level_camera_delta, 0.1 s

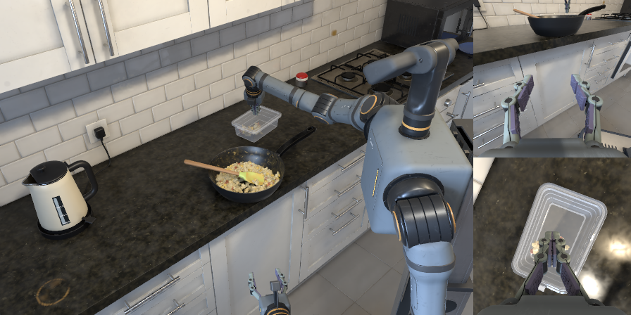R 46 901 1575, 5 91 42, 93 10 -34, 0. L 42 1000 778, -16 16 98, 99 0 16, 67. Camera 999, -2 59 81, 100 4 0

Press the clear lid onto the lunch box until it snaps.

R500508501500500500501 L500500500
